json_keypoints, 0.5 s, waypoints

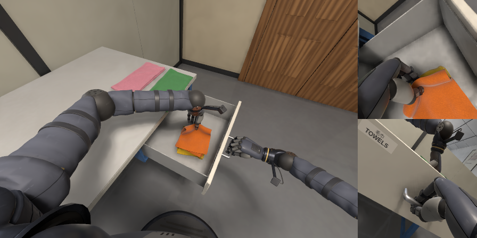R 487 -147 667, 18 62 -77, 22 73 64, 0, tips 16 40 124, 20 50 125, 6 43 123, -12 46 121, -28 59 109. L 562 19 713, -27 2 -96, -96 9 27, 5, tips 16 -41 123, 20 -61 126, 4 -59 125, -12 -54 122, -28 -56 109. Base. Head 12 50. Camera 127 16 1280, 63 13 -77, 21 -98 0
{"right": {"points": [465.0, -220.8, 758.5, 484.9, -154.3, 660.2, 489.3, -139.6, 673.0], "thumb": [16.4, 40.4, 124.2], "index": [20.0, 49.6, 125.3], "middle": [5.6, 42.8, 122.8], "ring": [-12.3, 45.9, 121.4], "little": [-27.5, 58.9, 108.7]}, "left": {"points": [593.3, 16.4, 828.8, 549.7, 19.7, 716.3, 573.3, 17.6, 709.8], "thumb": [16.0, -40.6, 123.0], "index": [20.0, -61.0, 125.9], "middle": [3.9, -59.3, 124.8], "ring": [-12.1, -53.9, 122.1], "little": [-27.9, -56.1, 109.2]}, "base": [0.0, 0.0, 0.000], "head": [0.210, 0.871]}

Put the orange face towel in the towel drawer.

{"right": {"points": [462.5, -220.7, 759.7, 482.5, -154.3, 661.3, 486.9, -139.7, 674.1], "thumb": [21.7, 69.4, 110.2], "index": [19.3, 27.7, 113.3], "middle": [4.9, 39.6, 120.8], "ring": [-11.4, 41.9, 119.4], "little": [-26.8, 58.6, 108.8]}, "left": {"points": [609.0, 15.5, 801.0, 564.2, 18.6, 689.2, 583.2, 17.0, 683.4], "thumb": [18.7, -68.1, 109.1], "index": [19.9, -41.5, 118.4], "middle": [4.7, -51.6, 121.5], "ring": [-12.0, -53.2, 121.9], "little": [-27.9, -56.0, 109.2]}}
